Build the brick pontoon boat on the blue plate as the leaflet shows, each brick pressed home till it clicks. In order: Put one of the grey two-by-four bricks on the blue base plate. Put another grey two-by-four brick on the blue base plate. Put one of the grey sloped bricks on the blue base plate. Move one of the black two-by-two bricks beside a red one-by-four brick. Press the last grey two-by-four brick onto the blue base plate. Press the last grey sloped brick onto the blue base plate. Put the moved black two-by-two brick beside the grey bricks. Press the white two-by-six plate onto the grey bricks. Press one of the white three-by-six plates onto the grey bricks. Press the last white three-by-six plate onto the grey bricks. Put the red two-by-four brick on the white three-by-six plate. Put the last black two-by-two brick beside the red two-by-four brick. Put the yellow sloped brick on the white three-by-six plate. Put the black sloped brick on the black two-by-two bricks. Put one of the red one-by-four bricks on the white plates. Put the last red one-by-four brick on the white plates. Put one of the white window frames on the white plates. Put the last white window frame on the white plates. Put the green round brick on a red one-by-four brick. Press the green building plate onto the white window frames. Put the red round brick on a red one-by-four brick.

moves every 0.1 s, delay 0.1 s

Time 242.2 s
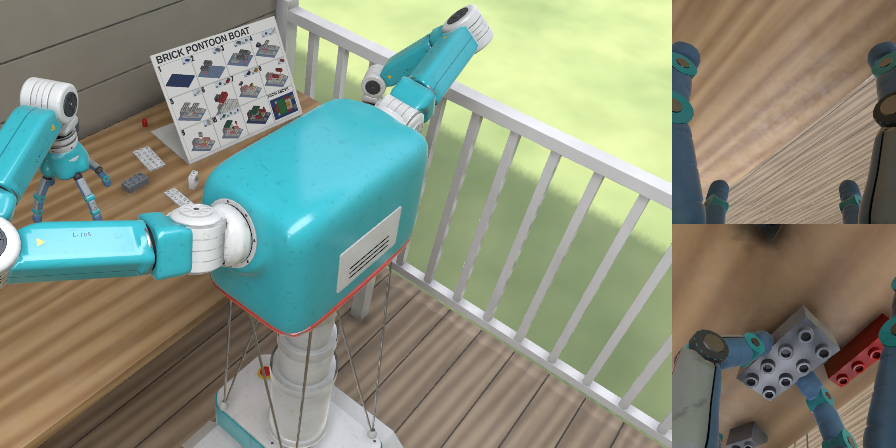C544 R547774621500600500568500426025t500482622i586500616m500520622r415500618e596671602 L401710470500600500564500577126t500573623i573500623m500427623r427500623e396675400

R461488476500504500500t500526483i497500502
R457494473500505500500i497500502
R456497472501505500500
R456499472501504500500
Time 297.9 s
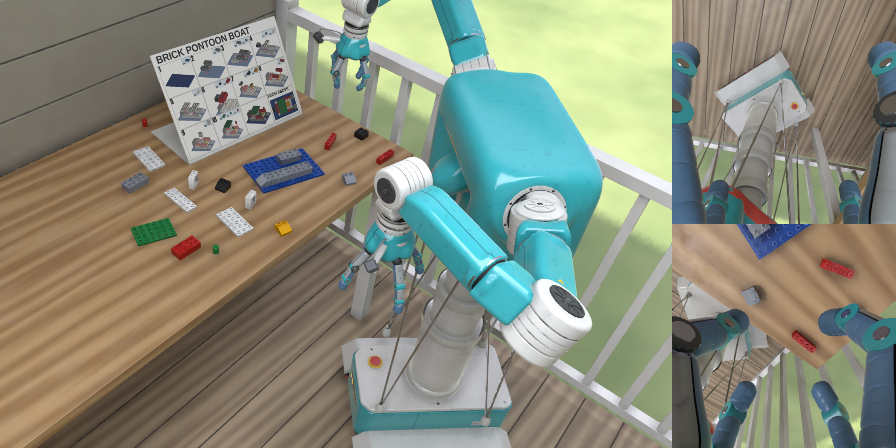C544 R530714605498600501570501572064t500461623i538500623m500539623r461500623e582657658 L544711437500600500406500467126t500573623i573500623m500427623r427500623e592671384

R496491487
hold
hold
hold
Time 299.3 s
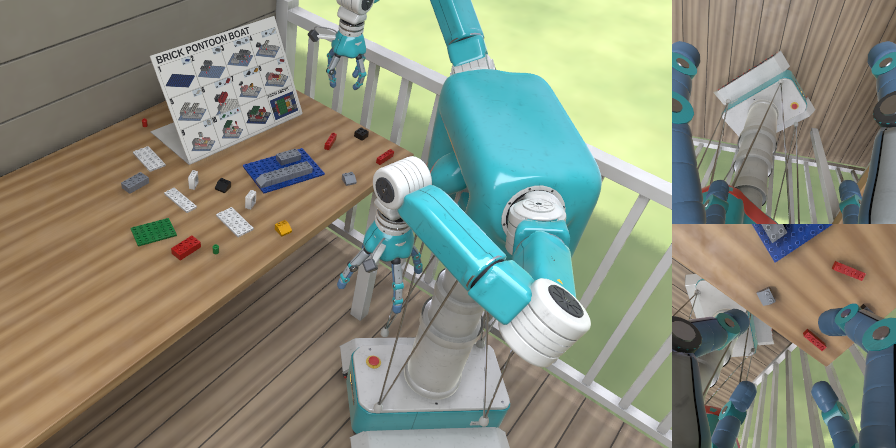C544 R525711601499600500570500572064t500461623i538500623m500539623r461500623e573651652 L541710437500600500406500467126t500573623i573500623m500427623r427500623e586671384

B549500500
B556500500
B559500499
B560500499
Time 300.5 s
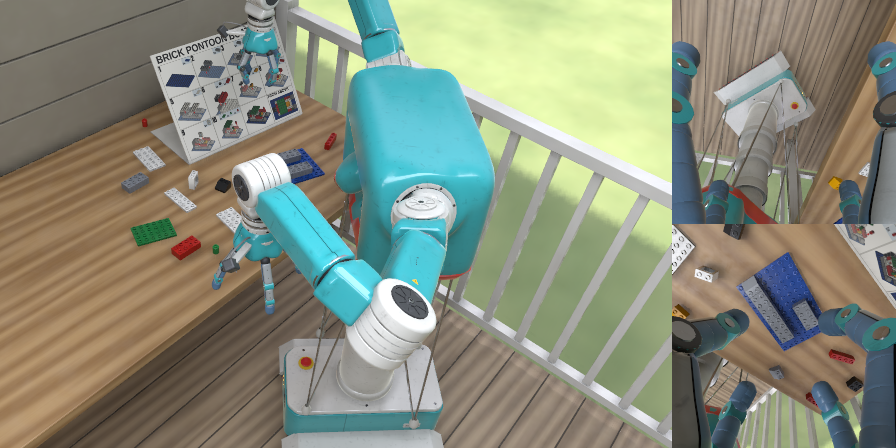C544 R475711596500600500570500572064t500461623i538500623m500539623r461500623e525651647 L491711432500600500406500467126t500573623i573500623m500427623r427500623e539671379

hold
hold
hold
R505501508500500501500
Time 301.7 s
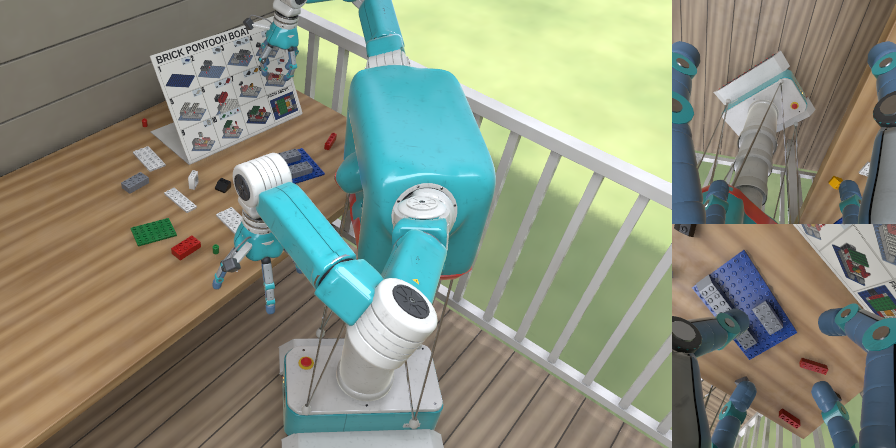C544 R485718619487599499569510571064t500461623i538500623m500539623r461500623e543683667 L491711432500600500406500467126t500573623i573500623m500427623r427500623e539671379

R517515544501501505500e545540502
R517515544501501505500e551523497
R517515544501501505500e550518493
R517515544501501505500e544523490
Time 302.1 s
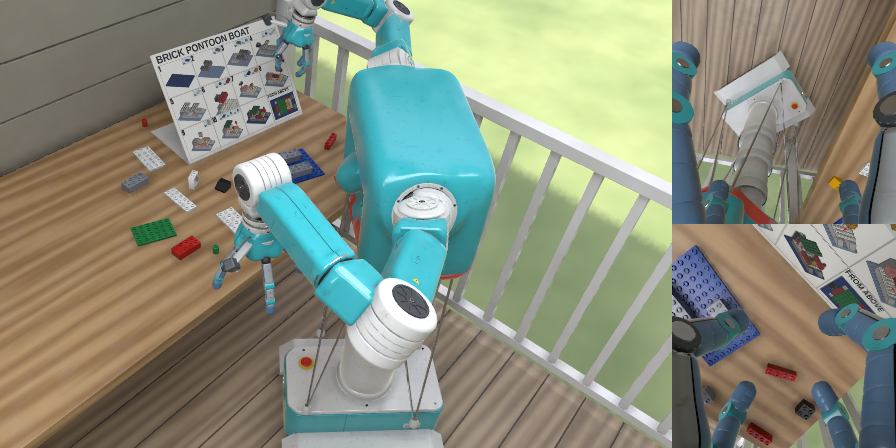C544 R492725638478598500570516570064t500461623i538500623m500539623r461500623e562702668 L491711432500600500406500467126t500573623i573500623m500427623r427500623e539671379

R516516544500501505500e538526488
R517516543500501504500e531526486
R517515543501502504500e526521486
R517515543501502503500
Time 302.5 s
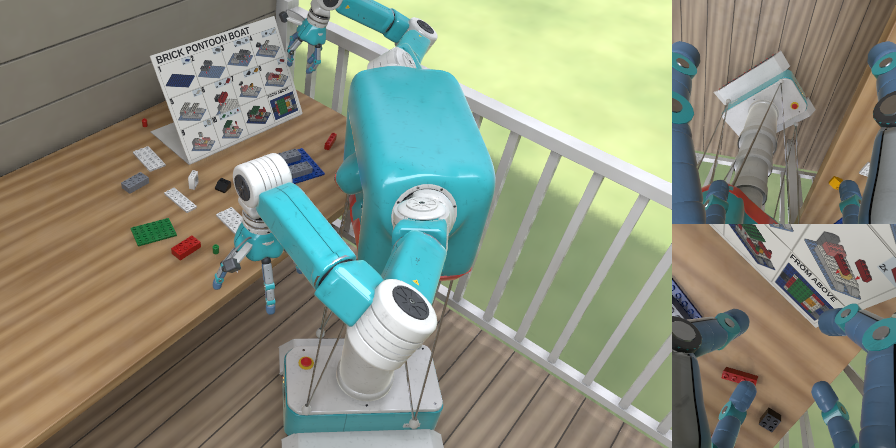C544 R499733657471596500569521569064t500461623i538500623m500539623r461500623e579713663 L491711432500600500406500467126t500573623i573500623m500427623r427500623e539671379

R517516543501502503500
R515516543501502503500
R513517543500502503500
R507519543500501505500
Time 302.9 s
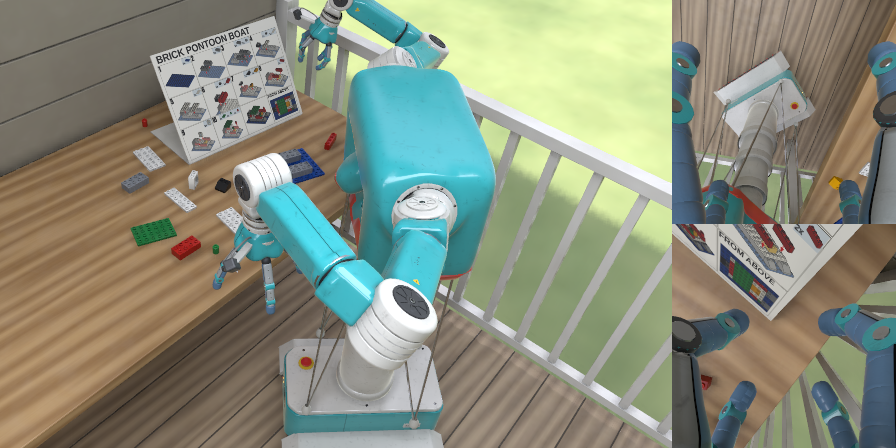C544 R506740676466594502570524567064t500461623i538500623m500539623r461500623e588719658 L491711432500600500406500467126t500573623i573500623m500427623r427500623e539671379

R500520541501501506500
R491520537501501506500
R482519532501500507500
R477516528501500508500
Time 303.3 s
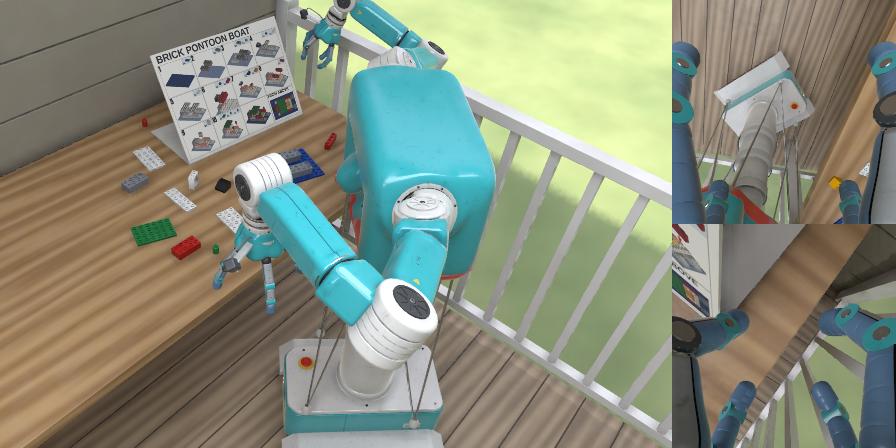C544 R505750695458591502569531566064t500461623i538500623m500539623r461500623e584725658 L491711432500600500406500467126t500573623i573500623m500427623r427500623e539671379

R476513526501500508500
R477511524501500508500
R477510523501501507500
R478509522501501507500
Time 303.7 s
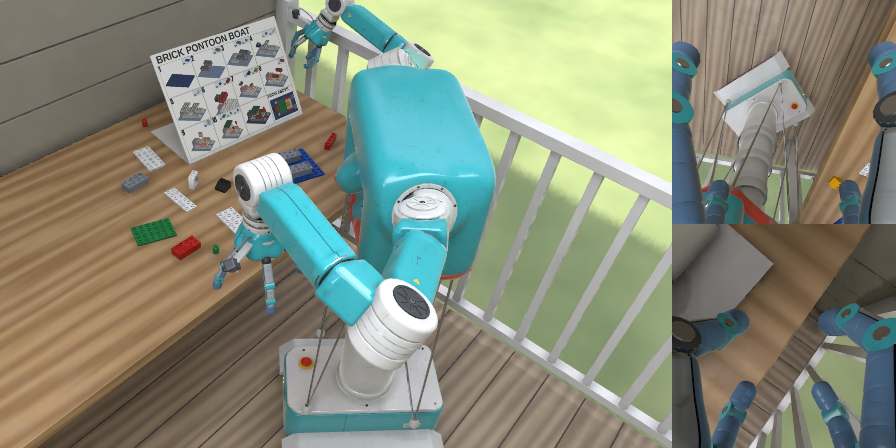C544 R495755705448586503565537567064t500461623i538500623m500539623r461500623e577727659 L491711432500600500406500467126t500573623i573500623m500427623r427500623e539671379

R478509521501500508500
R477509520501500509500e474510501
R476509519501500509500e472510500
R474509514501500509500
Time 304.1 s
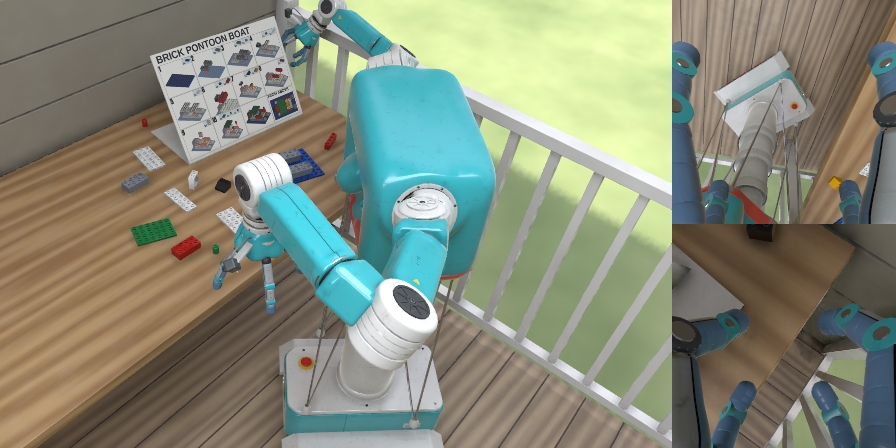C544 R485759715439579504560544567064t500461623i538500623m500539623r461500623e566730661 L491711432500600500406500467126t500573623i573500623m500427623r427500623e539671379

R472509509501499509500
R470508503501498510500
R469507499501498509500
R469506495501498508500
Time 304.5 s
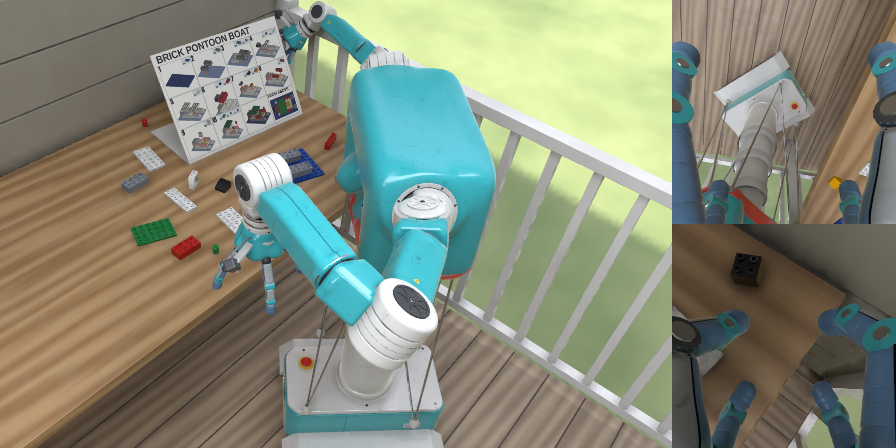C544 R472763719428569503552551568064t500461623i538500623m500539623r461500623e555734660 L491711432500600500406500467126t500573623i573500623m500427623r427500623e539671379

R469505492500498508500
R470505489500498508500
R471504488500498508500
R472503487500498508500e480512491
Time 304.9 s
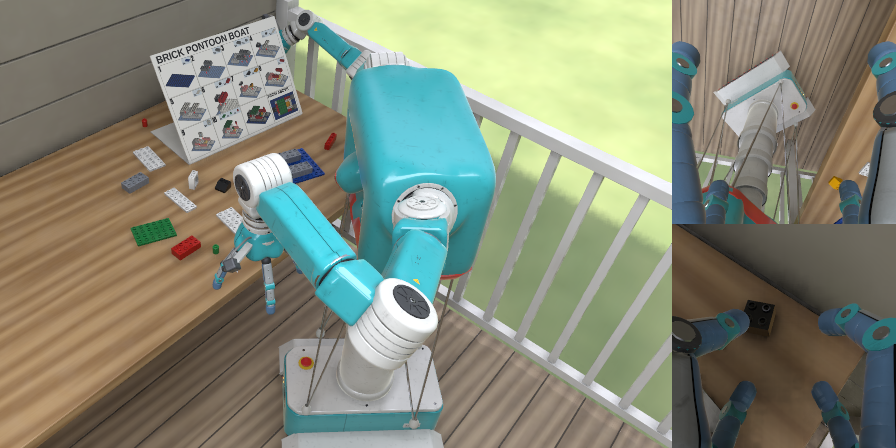C544 R458766716420560501544557570064t500461623i538500623m500539623r461500623e546737658 L491711432500600500406500467126t500573623i573500623m500427623r427500623e539671379

R473503487500498507500
R478502489500498505500
R484501491500499504500
R492500495
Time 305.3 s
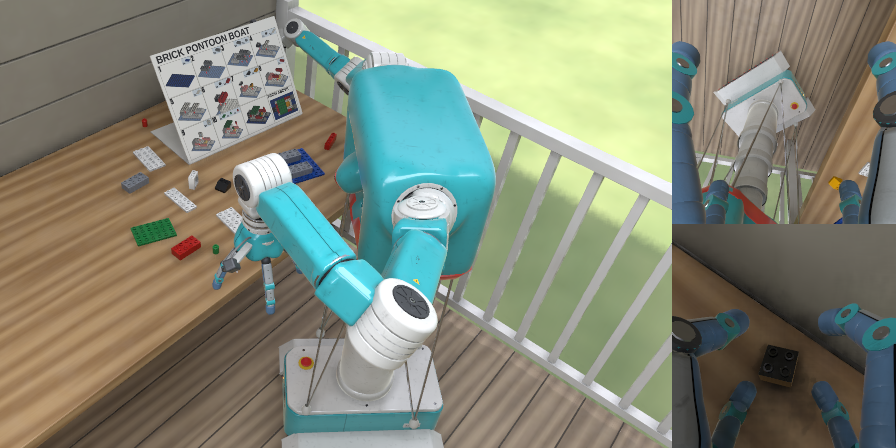C544 R447768711415552499536561571064t500461623i538500623m500539623r461500623e538741655 L491711432500600500406500467126t500573623i573500623m500427623r427500623e539671379

R498499498
hold
hold
R495504501500501500500
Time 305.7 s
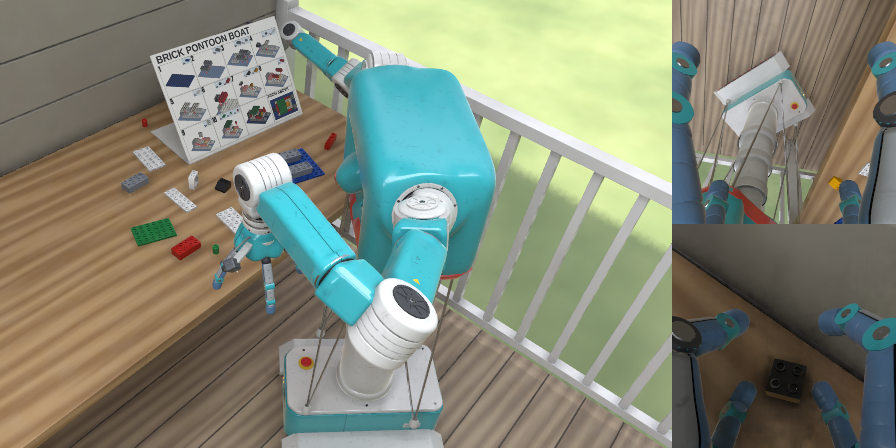C544 R444768709414550499535561571064t500461623i538500623m500539623r461500623e537742654 L491711432500600500406500467126t500573623i573500623m500427623r427500623e539671379

R490509502500503501500
R491513501
R496515500500501500500
R499513500
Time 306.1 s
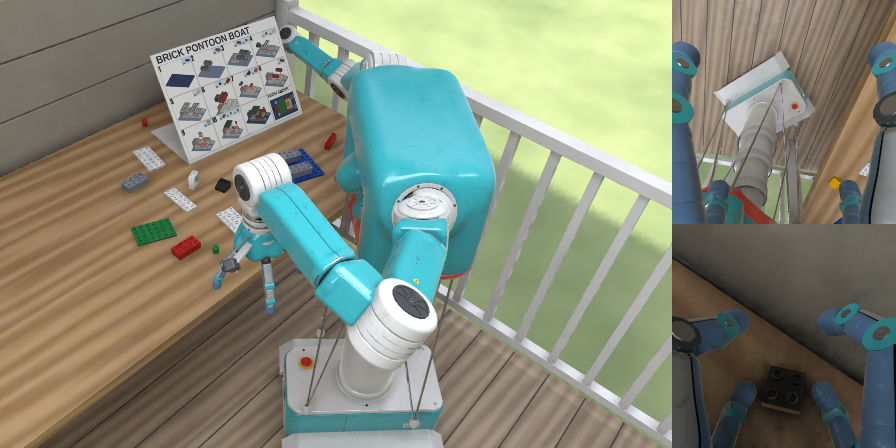C544 R441772710413550501536562570064t500461623i538500623m500539623r461500623e533742653 L491711432500600500406500467126t500573623i573500623m500427623r427500623e539671379

R500510500
R500505500
hold
hold
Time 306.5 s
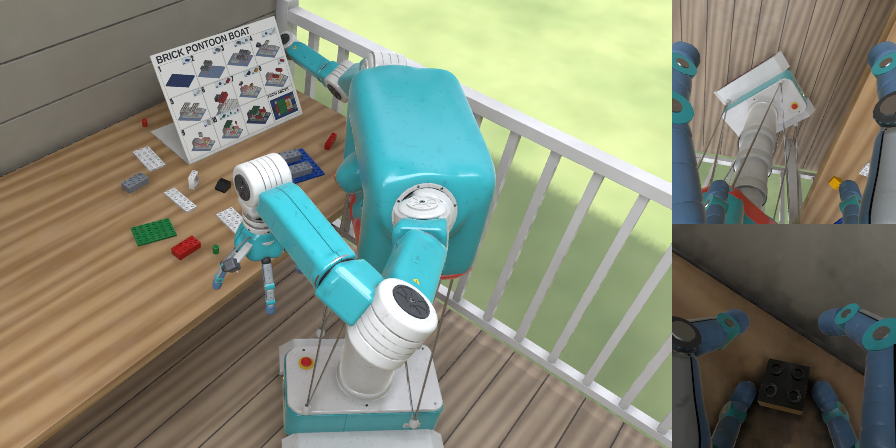C544 R441776710413550501536562570064t500461623i538500623m500539623r461500623e531743652 L491711432500600500406500467126t500573623i573500623m500427623r427500623e539671379

Rt500504500i496500500m500496500r505500500
Rt500509500i492500500m500492500r508500500
R501499500t500505499i493500499m500493499r507500499
Rt500503500i497500500m500498500r503500500
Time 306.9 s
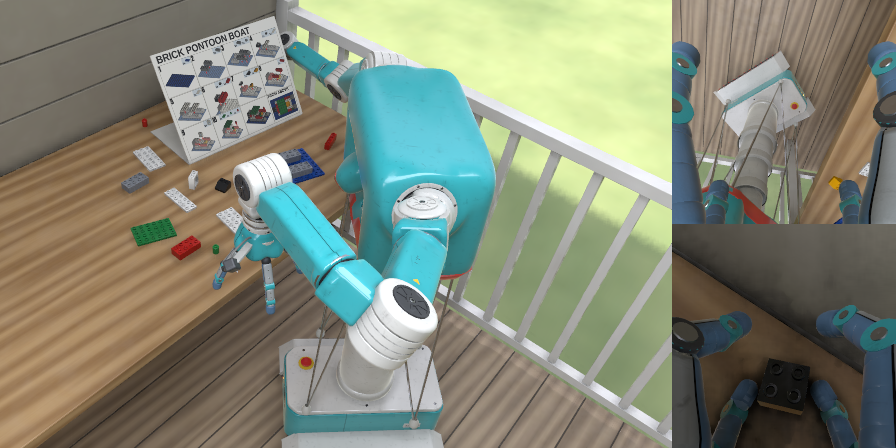C544 R441776710413550501536562570057t500465623i535500623m500536623r465500623e531743652 L491711432500600500406500467126t500573623i573500623m500427623r427500623e539671379

Rt500505500i495500500m500495500r505500500
Rt500504500
Rt500504500
Rt500503499i494500498m500494498r507500498
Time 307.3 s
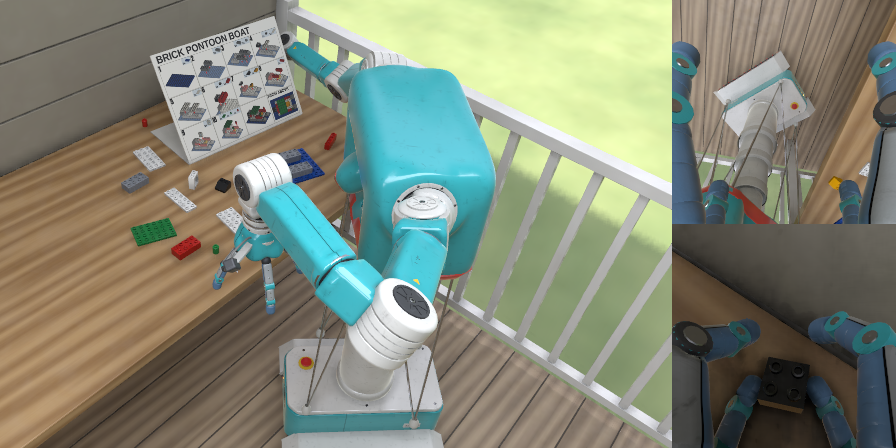C544 R441776710413550501536561570047t500471623i530500623m500531623r469500623e531743652 L491711432500600500406500467126t500573623i573500623m500427623r427500623e539671379

Rt500508497i488500496m500487495r514500495
Rt500500501i500500501m500497500r502500500
Rt500498501i504500502r502500500
R500499500
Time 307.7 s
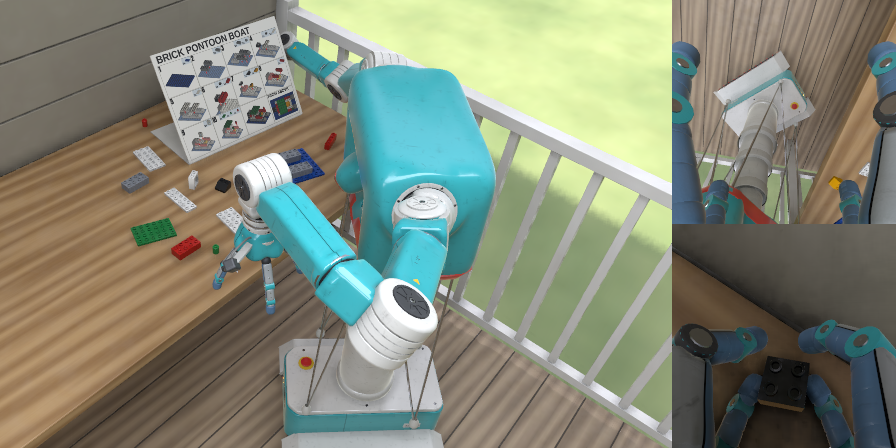C544 R441776710413550501536562570040t500476622i522500621m500529623r471500623e531743652 L491711432500600500406500467126t500573623i573500623m500427623r427500623e539671379

Rm500496500
Rt500499500m500495499
R501499500r504500499
Rm500495499
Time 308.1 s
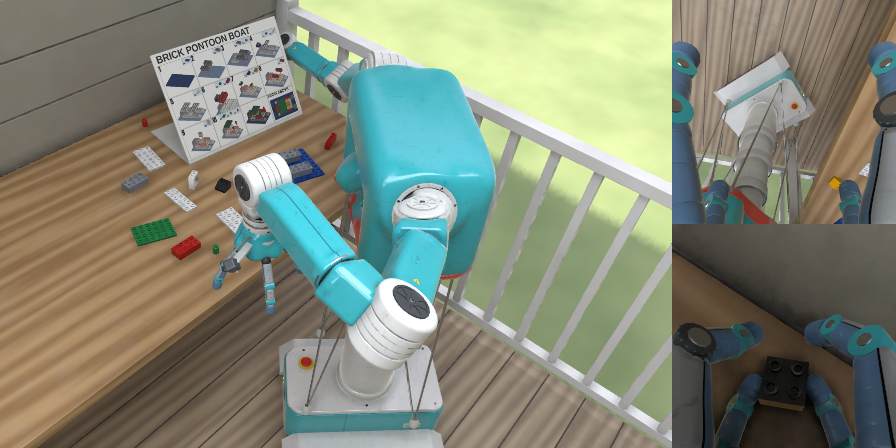C544 R441777710413550501536562570044t500473623i527500623m500530624r470500624e531743652 L491711432500600500406500467126t500573623i573500623m500427623r427500623e539671379

Rm500494499r505500499
hold
Rm500494498
Rm500494498r506500499
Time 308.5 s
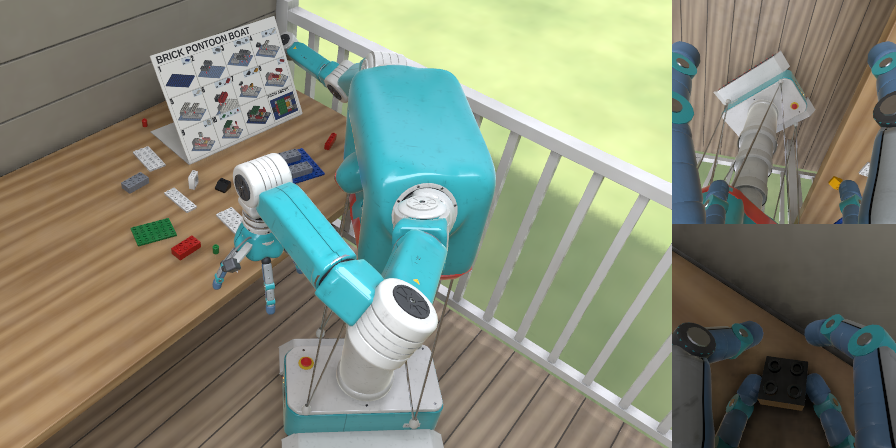C544 R441777710413550501536561570044t500472623i528500623m500529624r470500624e531743652 L491711432500600500406500467126t500573623i573500623m500427623r427500623e539671379

R503495501
R506491502m500494498r507500498
R512490504
R517493505500500499500r508500498
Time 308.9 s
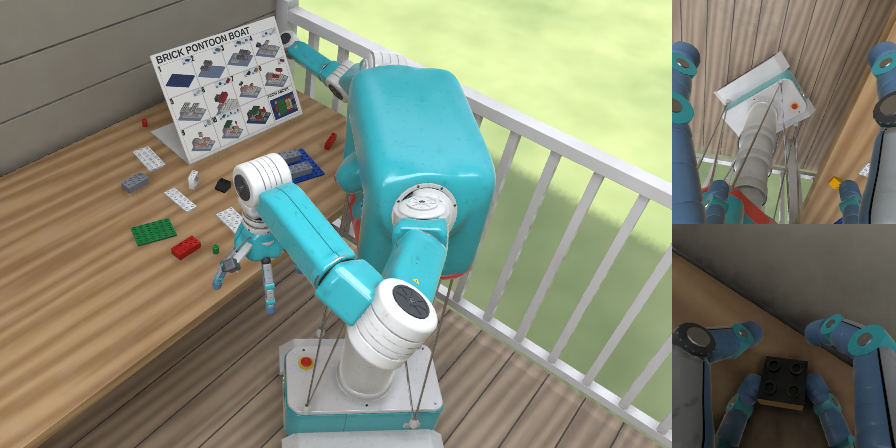C544 R442775710413550501536561570043t500472623i528500623m500529624r470500624e533743653 L491711432500600500406500467126t500573623i573500623m500427623r427500623e539671379

R522495506500500498500m500493498
R525496507500500498500r508500498
R526498506500500498500e518503501
R526499504500500497500r508500498e517504500
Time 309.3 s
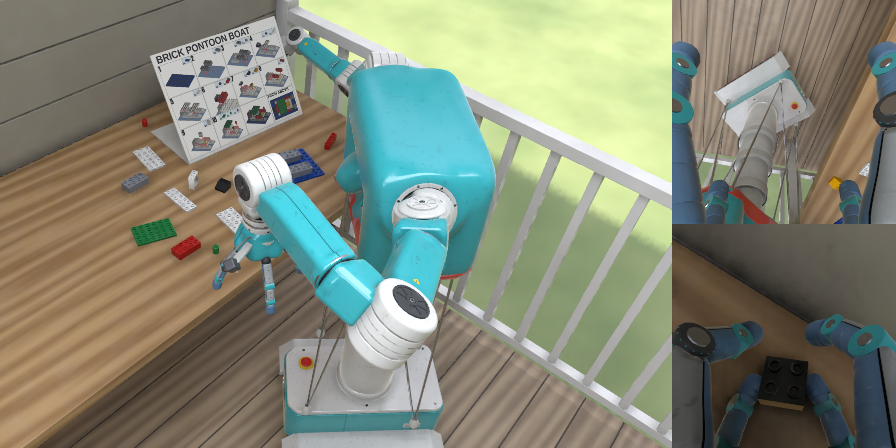C544 R451773713414552501538561570043t500472623i528500623m500529624r471500624e540743654 L491711432500600500406500467126t500573623i573500623m500427623r427500623e539671379

R526499503500499497500m500492497r509500498
R525498502500499497500
R522499501500499497500r509500497
R517499500500499498500
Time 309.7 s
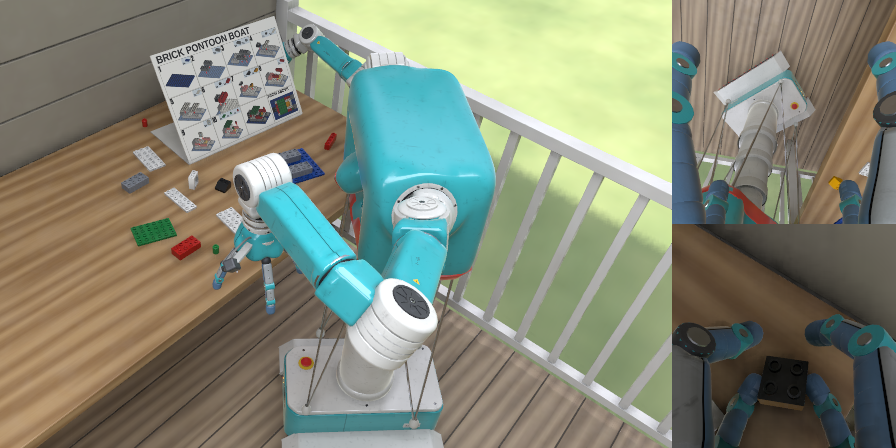C544 R463773714417556501540558570043t500472623i528500623m500529623r471500624e550743655 L491711432500600500406500467126t500573623i573500623m500427623r427500623e539671379

R510499500
Rm500491497r509500497
hold
Rm500490497r509500497
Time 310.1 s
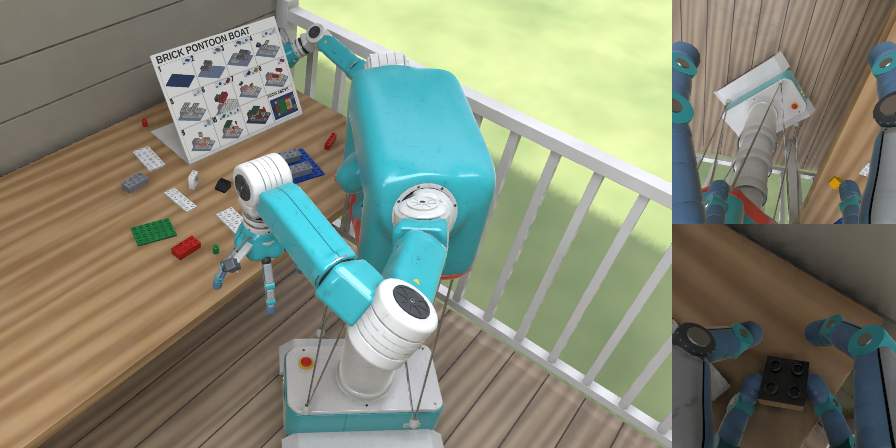C544 R467773714418557500540558571044t500472623i528500623m500529623r472500623e552743655 L491711432500600500406500467126t500573623i573500623m500427623r427500623e539671379

hold
hold
Rr510500497
R500499499m500489497
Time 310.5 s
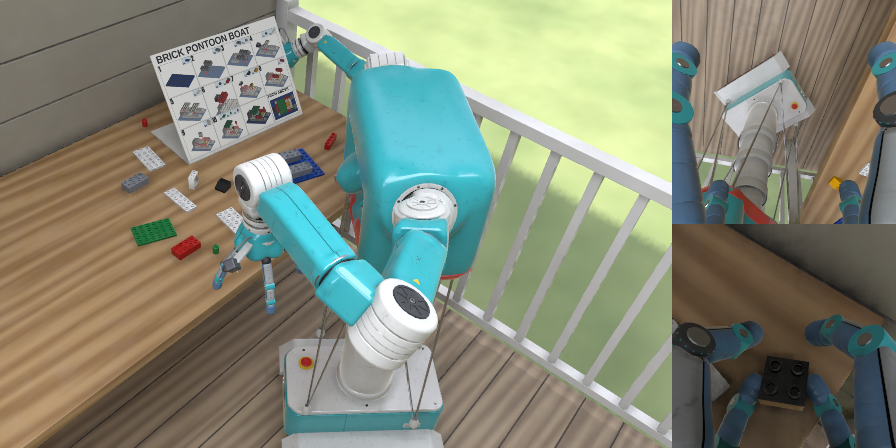C544 R467773714418557500540558571043t500472623i528500623m500529623r472500623e552743655 L491711432500600500406500467126t500573623i573500623m500427623r427500623e539671379

hold
hold
hold
R507499496500500498500m500489497
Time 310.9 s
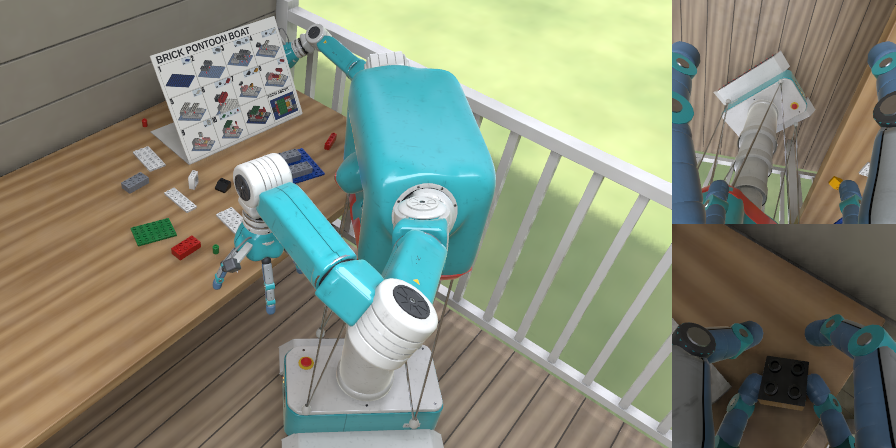C544 R467773714418557500540558571043t500472623i528500623m500529623r472500623e552743655 L491711432500600500406500467126t500573623i573500623m500427623r427500623e539671379

R515499490500500497500
R523499485500500497500m500488497
R527498483500500497500r511500497
R530499480500500496500
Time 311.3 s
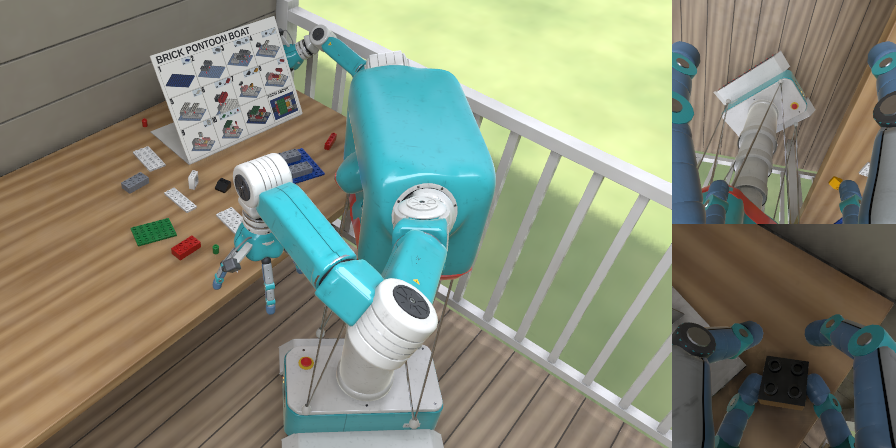C544 R472773710420560500542556571043t500472623i528500623m500529623r472500623e560745653 L491711432500600500406500467126t500573623i573500623m500427623r427500623e539671379

R531499478500500497500e534507486
R531499477500500498500
R531499477m500488496
R531499476499499499500
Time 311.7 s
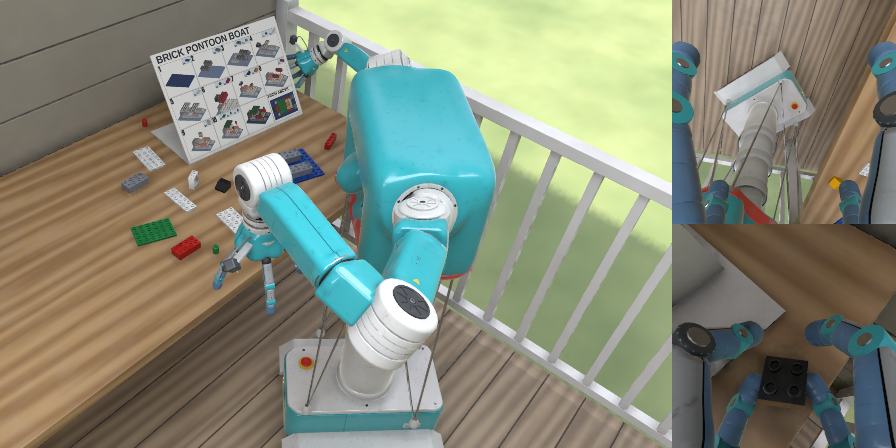C544 R485774701423564501545554571043t500472623i528500623m500528624r471500623e575747647 L491711432500600500406500467126t500573623i573500623m500427623r427500623e539671379

R530499476499498500500
R530499476500497500500r512500497
R530499476500496500500r512500496
R530499475500494500500
